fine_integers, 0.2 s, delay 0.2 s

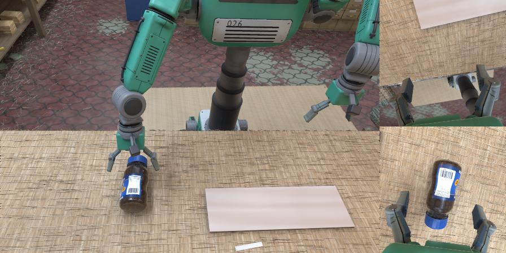R 599 -433 187, 34 -1 -94, -2 -100 0, 116. L 515 163 298, 0 0 -100, 0 -100 0, 116. Base. Camera 1045 -342 856, -67 10 -73, 8 99 6
59950,-43275,18666,30887,-299,5383,11597,51490,16299,29822,-31391,-1,28,11599,0,0,0

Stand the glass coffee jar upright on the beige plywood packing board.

62776,-43438,13903,30863,-563,5474,11600,51507,16290,29811,-31403,1,36,11600,3,-6,0
